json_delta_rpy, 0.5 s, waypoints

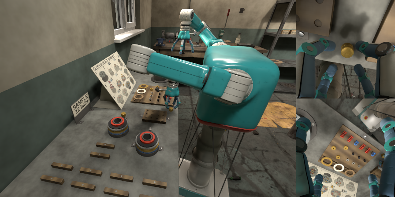R 280 -292 1152, 0 0 -100, 0 100 0, 126, tips 0 -72 123, 71 0 123, 0 71 123, -71 0 123. L 270 27 894, -1 0 -100, 93 -37 -1, 45, tips 0 29 123, 30 0 123, 0 -29 123, -29 0 123. Camera 155 756 1366, 29 -81 -51, -94 -34 1

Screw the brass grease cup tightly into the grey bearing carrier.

{"right": {"position": {"x": -0.1, "y": 0.1, "z": -0.1}, "index": {"index_x": 0.1, "index_y": 0.0, "index_z": -0.1}, "middle": {"middle_x": 0.0, "middle_y": 0.1, "middle_z": -0.1}, "ring": {"ring_x": -0.1, "ring_y": 0.0, "ring_z": -0.1}}, "left": {"position": {"x": -1.0, "y": -3.7, "z": -21.0}, "rotation": {"roll": -0.1, "pitch": 0.0, "yaw": -0.1}, "thumb": {"thumb_x": 0.0, "thumb_y": -0.2, "thumb_z": 0.1}, "index": {"index_x": -0.2, "index_y": 0.0, "index_z": -0.1}, "middle": {"middle_x": 0.0, "middle_y": -0.5, "middle_z": -0.2}, "ring": {"ring_x": -0.1, "ring_y": 0.0, "ring_z": -0.1}}}
